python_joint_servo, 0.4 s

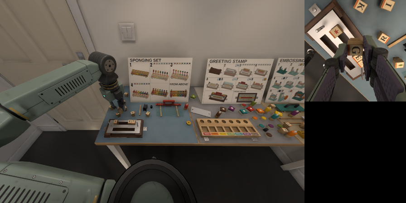R joints -90 109 77 119 67 92 -85, 585 175 130, 0 0 -100, 79 -61 0, 23. Torso joints 608. Base. Head 0 46. Camera 237 0 539, 70 0 -72, 0 -100 0
arm.servo_j([-1.565, 1.900, 1.339, 2.080, 1.176, 1.603, -1.475])
arm.gripper.move(0.023)
torso.move(0.608)
base.move(0.000, 0.000, 0.000)
head.move(-0.001, 0.799)

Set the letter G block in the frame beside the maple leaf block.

arm.servo_j([-1.650, 1.909, 1.351, 2.145, 1.174, 1.567, -2.054])
arm.gripper.move(0.019)
